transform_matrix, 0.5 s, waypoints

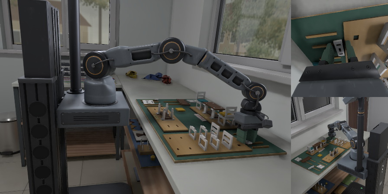R 613 -284 33, -2 -7 -100, -100 -6 2, 34. Base. Camera 49 -905 372, 23 94 -26, 97 -22 6
matrix: 0.058 -0.998 -0.015 0.613 -0.996 -0.057 -0.072 -0.284 0.071 0.019 -0.997 0.033; gripper: 0.034
base: 0.000 0.000 0.000

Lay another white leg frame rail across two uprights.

matrix: 0.059 -0.998 -0.016 0.613 -0.996 -0.057 -0.073 -0.284 0.072 0.020 -0.997 0.032; gripper: 0.000
